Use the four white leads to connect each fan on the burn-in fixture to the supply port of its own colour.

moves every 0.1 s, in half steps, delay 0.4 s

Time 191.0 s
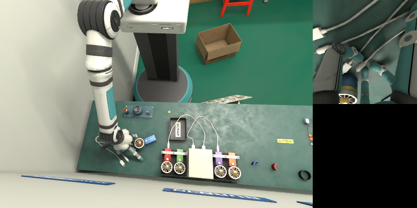C567 R430723283500600500547500588021t500481632i612464630m511515632r489515632l387463629e446585350

R509494499498494499500r500500499
R509502499r501499499
R508508501t500500499m500500499
R504506501
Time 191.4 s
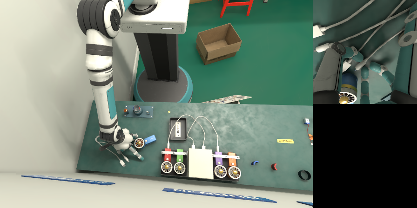C567 R431722283500600500546500589023t500481633i612464630m511516633r488516634l387463629e447583350

R502502501
hold
Rm501500501
hold
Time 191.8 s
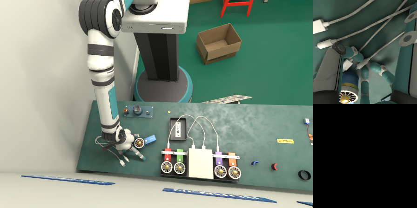C567 R433723283500600500544500590022t500481632i612464630m511515632r489515632l387463629e447584350

Rt500501501m500499501r500499501
Rt500504501m498496501r502496501
hold
Rt500505500m497496500r503496500
Rt500505500m497496500r503496500
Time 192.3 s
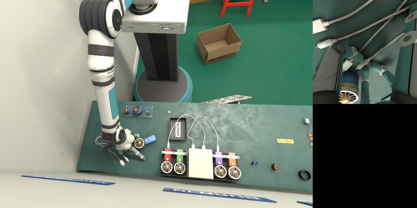C567 R433723283500600500544500590022t500481632i612464630m511515632r489515632l387463629e447584350

Rt500505500m497496500r503496500
Rt500499500m497496500r499500500
Rt500502498i501500499m499498498r501498498l501500501
Rt500505497i499500501m497497497r503496497l504501504
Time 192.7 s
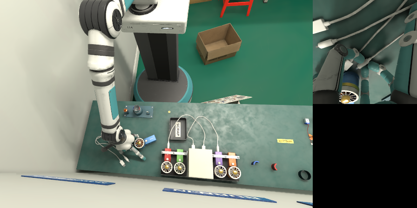C567 R433723283500600500544500590012t500486633i612464630m509511633r492511633l387463629e447584350

Rt500507496i495502504m497497497r504495497l506502505
Ri493502506l506502505
Ri493502505m497496497l506502505
Ri494502505l506502505
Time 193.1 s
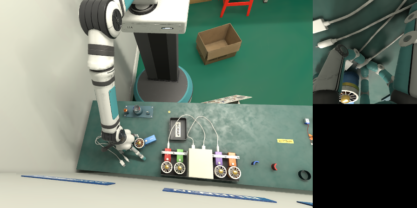C567 R433723283500600500544500590009t500486633i611464631m507509633r492510632l387463629e447584350

R500496504
R500490504
R499484504i493502505l506502505
R499476502l506502504
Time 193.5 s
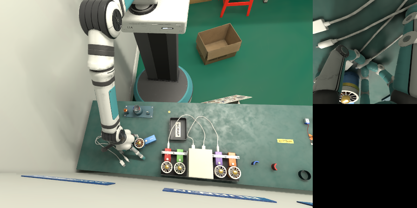C567 R433723283500600500544501590008t500488633i607465634m507509632r493510633l393465634e448584350

R499470502
R499470502i497501502l503501502
R499480502i496501502l504501502
R499492502
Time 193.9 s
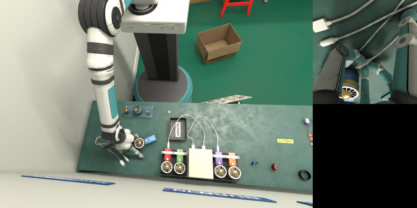C567 R433721283500600500544500590008t500488633i601467639m507509633r493510633l398467638e448583350

hold
Ri496501502l504501502
hold
R497494501i496502502l504502502
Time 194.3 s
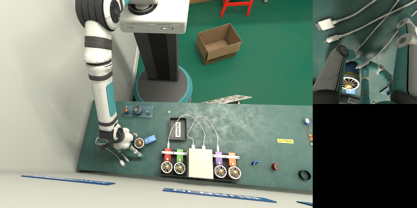C567 R433716283500600500544500590008t500488633i597468642m507509633r493510633l403468642e448579351

R491472501500506500500
R481448499498510499500i497501501l503501501
R475428498496514500500
R469416496496518500500
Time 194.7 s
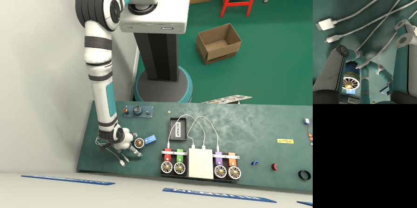C567 R433716283500600500544500590008t500488633i593469644m507509633r493510633l407470644e448579351

R465410495496520500500
R459412494496520500500
R452416496493522501500
R448418496493522501500
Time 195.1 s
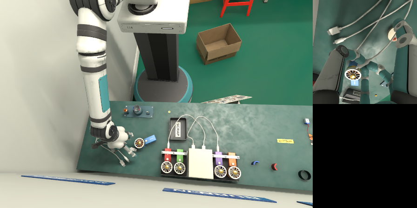C567 R429704282500600498552502586008t500488633i589471645m507509633r493510633l411471645e447572354

R446420495493522501500
R446420495493522501500
R446420495493522501500
R446418495493522501500
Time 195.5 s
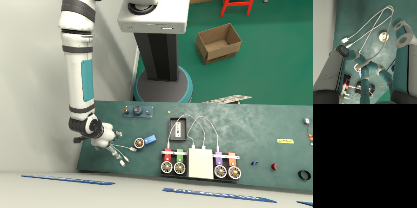C567 R420686280498600493565506576008t500488633i589471645m507509633r493510633l411471645e445562361

R444420495491524501500
R446420495491522501500
R448418496490522503500
R451416499490520503500
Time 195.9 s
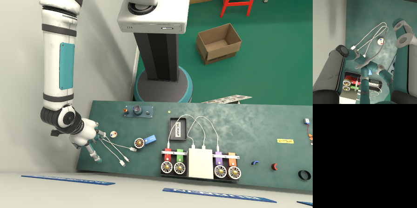C567 R406666278495599488578511562008t500488633i589471645m507509633r493510633l411471645e441553369

R461414506491520501500
R474408511491518501500
R484406517491518501500
R489406522491516501500
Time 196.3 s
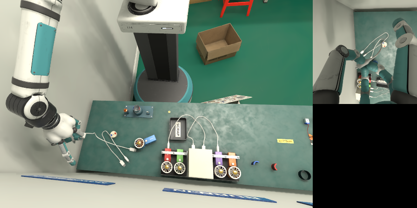C567 R396651277492598482586516549008t500488633i589471645m507509633r493510633l411471645e439549373

R492406525492516499500
R494410532494518500500
R499428551497518497500
R507450574503520493500
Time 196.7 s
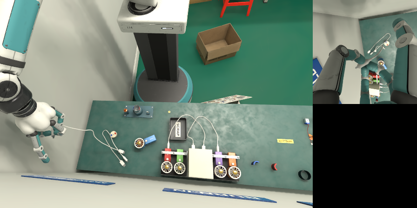C567 R391631279489597477592519535008t500488633i589471645m507510633r493510633l411471645e440543381

R512470589507520492500
R516486595510520491500
R516492595510520491500
R516492595508520490500
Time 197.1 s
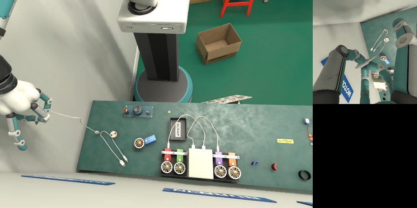C567 R390613290488596475597517520008t500488633i589471645m507509633r493510633l411471645e445533394

R516490595508520490500
R515490597510520491500
R515490597509522493500
R518492595507524492500
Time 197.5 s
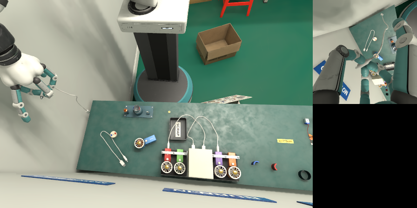C567 R394611311491598483599510506008t500488633i589471645m507509633r493510633l411471645e450526407

R518490595507524494500
R515492597507524494500
R515494597507524494500
R513504590504524495500
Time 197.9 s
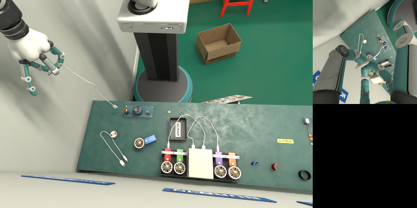C567 R397609331495599489599504489008t500488633i589471645m507509633r493510633l411471645e457523420

R511536569501518496500
R506568543498510499500
R502588522496506500500
R501594509495502502500
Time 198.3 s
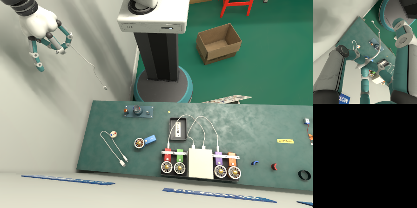C567 R400608349497600493596501473008t500488633i589471645m507509633r493510633l411471645e463521429

R499594497
R497590486497498501500
R495582464500498500500
R494574446503498499500
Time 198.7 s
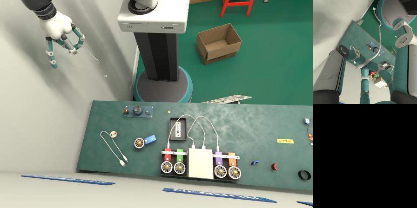C567 R402626358497600491594500466008t500488633i589471645m507509633r493510633l411471645e465521433

R493566432503496497500
R492562428
R494560429501498498500
R494560431500498500500
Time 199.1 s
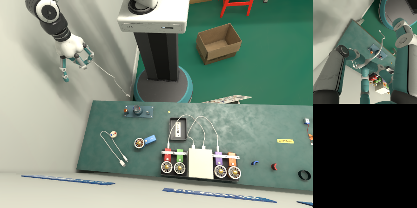C567 R401643352497600491594500467008t500488633i589471645m507509633r493510633l411471645e458522425

R494560431
R494560429
R494560431497500503500
R494560431
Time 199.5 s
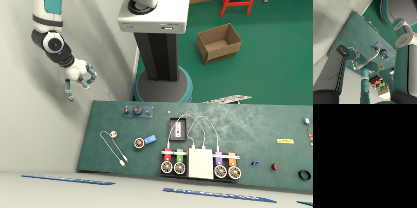C567 R400657337499600493595499469008t500488633i589471645m507509633r493510633l411471645e447527407

R494560431495500502500
R494560431492502503500
R494560431492502503500
R494558431492502503500
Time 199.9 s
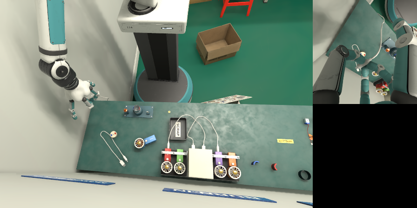C567 R398671321498600493595500469008t500488633i589471645m507509633r493510633l411471645e439536391

R494560431492502503500
R495560431492502503500
R495562431492502503500
R493562432
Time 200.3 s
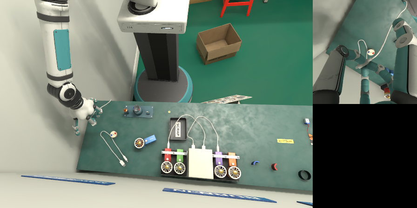C567 R397684305496599489595501469008t500488633i589471645m507509633r493510633l411471645e435548377

R494562439505502498500
R494562446513502494500
R495560455516500493500
R496554462514500493500
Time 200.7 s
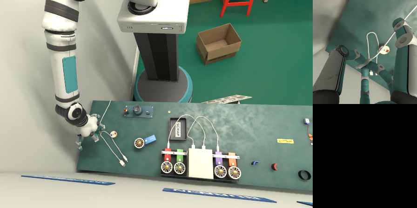C567 R396700287493599485594501467008t500488633i589471645m507509633r493510633l411471645e432567363

R497544469511500494500
R497536475508500497500
R499532487
R499528497
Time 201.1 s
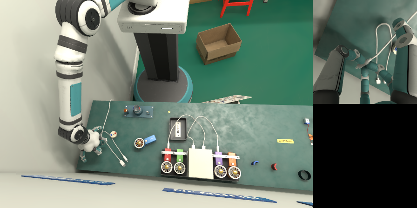C567 R395712278498600495594500466008t500488633i589471645m507509633r493510633l411471645e430584356

R499514502
hold
hold
hold
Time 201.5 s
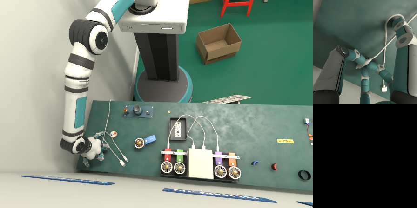C567 R394721274500600500594500466008t500488633i590471644m507509633r493510633l411471645e429601352

hold
R500508504501500498500t500504498m498497498r502497498
Rt500501499i499500500m499499499r501499499
Rt500499500i500501500m500501500r500501500
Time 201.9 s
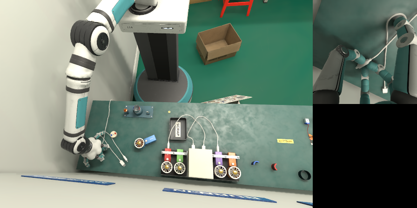C567 R394721273499600500594501466008t500488633i591470644m507509633r493510633l411471645e430603352

Ri500501500
Rm501501500r499501500
Rt500499499i500500501
Rt500497499m502503499r498502499
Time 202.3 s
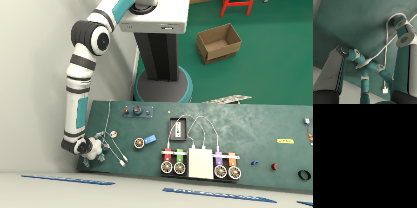C567 R394721273499600500594501466009t500487633i591470643m507510633r493510633l411470645e430603352

Rt500493499i507498497m504505499r495505499l495499497
Rt500491500i510497494m506508500r494507500l484496491
Rt500490500i519494486m507509500r493509500l477494486
Rt500489500i518495486m507510500r494509500l482495488
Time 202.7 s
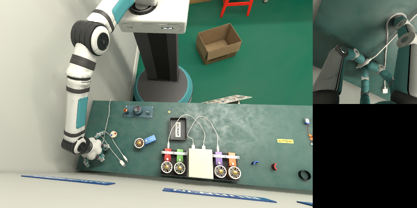C567 R394721273499600500594501466013t500485633i592470644m508511633r492512633l411470645e430603352

Rt500489503i516495486m507510503r493510502l486496488
Rt500492504i507498494m505508504r495508504l496498496
Ri501499499
R499498502i498500502l497499497
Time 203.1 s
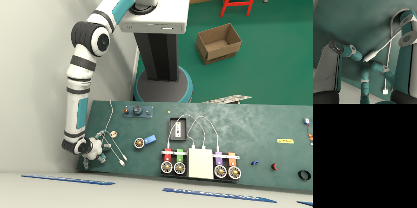C567 R395722273499600500594501466033t500475632i605466636m514519632r486519633l394466635e430603352

Rl498500498
Rr499500500l499500499
R501496503
R501492503t500499500l498499498
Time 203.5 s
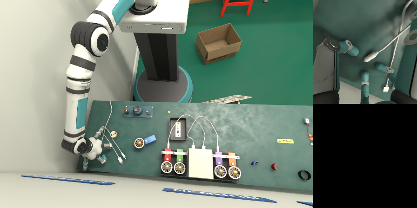C567 R394722274500600500594500466053t500465636i614463628m520528636r480528636l388463630e429603352

R501480503
R501470503
R501456509l499500499
R500444515
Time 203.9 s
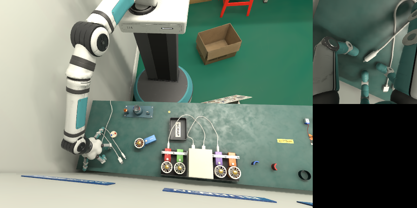C567 R394722274500600500594500466053t500466636i613463629m520528636r479528636l389464631e429603352

R501436524
R502438527
R503460519l498499498
hold
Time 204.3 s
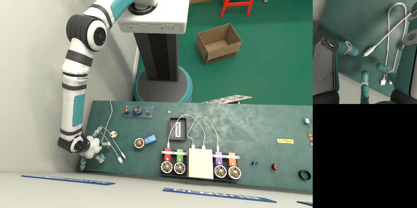C567 R394715275500600500594500466054t500465636i613463629m520528636r479528636l387463629e430597352

R501500503
Rl500500499
hold
hold
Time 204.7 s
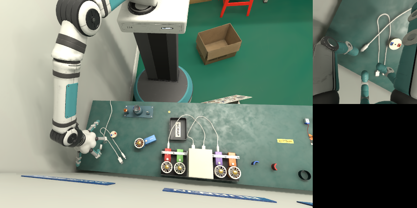C567 R395704279500600500594500466054t500465636i613463629m520528636r479528636l388464630e430584355

hold
Rt500498502i499501501m502502502r499502502l500500501
Rt500485509i492503507m509511509r492512509l507502507
Rt500465513i483506513m520527513r480528513l517506513
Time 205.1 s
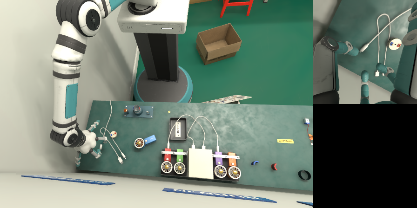C567 R395705279500600500594500466054t500465636i613463629m520528636r479528636l388464629e430584355

Rt500453509i477507515m526536509r474536509l524508516
Rt500464502i480507512m523532502r477532502l521507512
Rt500480497i487504506m515520497r485520497
Rt500491497
Rt500494499
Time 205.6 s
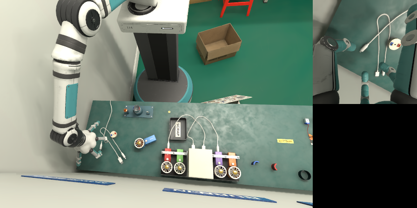C567 R395705279500600500594500466083t500449646i606466635m529540645r471540645l394465635e430584355

Rt500497499
hold
R501494509499502497500t500508500i496501500m498497500r502497500l503501500
R502490522499504493500t500511500i493502500m495494500r504494500l507502500
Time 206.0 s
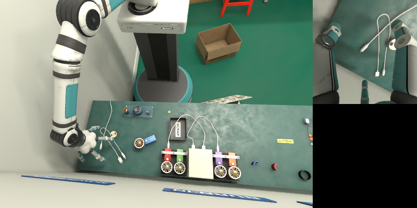C567 R395705279500600500594500466158t500412647i586472646m552571647r448572647l414472646e430584355

R505484536498506488500t500512500i491503500m494492500r506492500l509503500
R506482543497508486500t500509500i490503500m494492500r506492500l510503500
R507478548497510486500t500507500i490503500m494492500r506492500l510503500
R510476556498512484500t500505500i490503500m494491500r506492500l510503500
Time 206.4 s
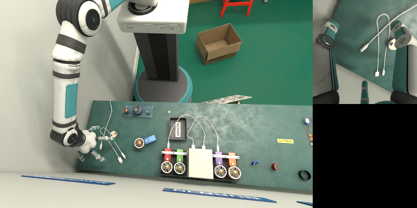C567 R395704279501600500594499466158t500411646i584473647m552572647r448572647l415473647e430583356

R509474562497514481500t500504500i490504500m493491500r507491500l510503500
R511472565495514481500t500505500i489504500m493491500r507491500l510503500
R510472567494516483500t500506500i489504500m493491500r507491500l510503500
R510472567493516484500t500507500i489504500m493491500r507491500l510503500
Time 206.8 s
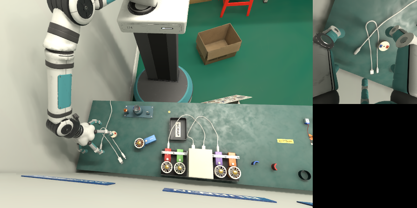C567 R396701288510599498591490461136t500425647i572476647m545561647r455562647l427476647e428575360

R512474565493518484500t500508500i489503500m493490500r507491500l510503500
R512474565493520484500t500508500i489503500m493490500r507490500l511504500
R512474567493520486500t500509500i489503500m493490500r507490500l511504500
R512474567494520487500t500509500i489504500m493490500r507490500l511504500
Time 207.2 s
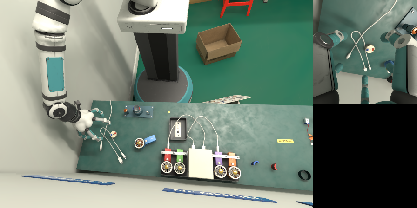C567 R399695303524597491583475450111t500433647i558481647m536549647r464550647l441481647e424561371

R514482568494522487500t500509500i488504500m493490500r507490500l511504500
R515494569494524487500t500510500i488504500m493490500r507490500l511504500
R515506569496524488500t500511500i488504500m493491500r507491500l512504500
R516516567499524487500t500511500i493502500m497495500l512503500
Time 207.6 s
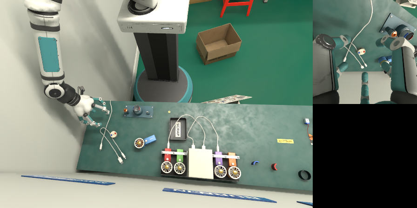C567 R402689317532593482572464440085t500443647i545485647m527538647r472539647l453485647e423552381

R517522565501524487500t500511500i495502500m497495500r503495500l506502500
R517524565501526487500t500511500i496501500m497497500r503496500l505502500
R517524565500526489500t500511500m498497500
R517526565502526490500t500503499i495502498m497496498r503495498l506502498
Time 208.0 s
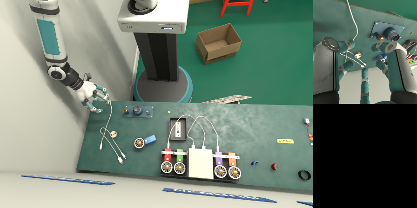C567 R405689331536589472556456430058t500456647i532490647m519527647r480528647l466489647e421547389

R517526565504526491500t500505498i491503496m494492496r506492496l510503496
R519526566504528491500t500503500i500501500m500501500r499500500l500500499
R517526565504528491500t500503500i499500500m499499500r501499500l501500500
R516528562506528491500t500505498i496501498m498497498r502497498l504501498
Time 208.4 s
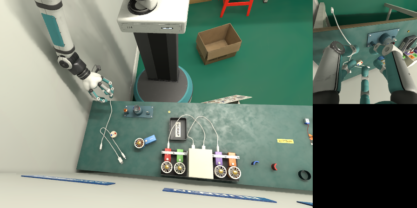C567 R409694345538586465537452421043t500469647i527491647m517523647r483523647l472491647e416547393

R511538552506528491500t500500501i503499501m502502501r498503501l497499501
R501552539507526494500t500499501
R493560523505522498500
R487562506504516501500r499502501
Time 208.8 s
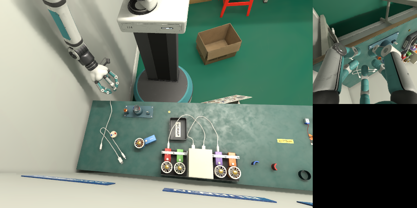C567 R412699357536584460519452414036t500472646i524493646m515520646r485520646l476493645e412548397

R484564498506512502500
R483566495505512504500
R483564495505510504500
R484560496505508504500
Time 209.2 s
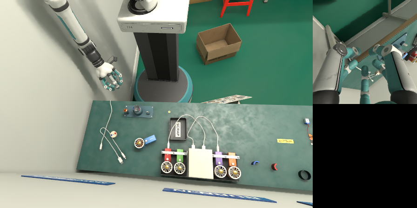C567 R412710365532584457499455411039t500472647i526492646m516522646r484522646l474492646e404556399

R485554494504508506500
R487550495504508506500
R488544497504506506500
R490536498504504506500
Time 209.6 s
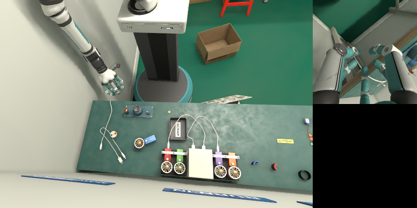C567 R408725364527586458492458410040t500472647i526492646m516522646r484523647l474492646e397569394

R492528499503504503500
R494522498503504503500
R498514499
R500506500
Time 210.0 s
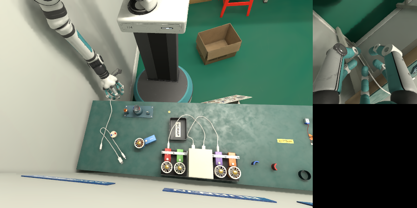C567 R405736363522589459489461409040t500472647i526492646m516522646r484523647l474492646e394579390

hold
hold
hold
R487510499496500500500
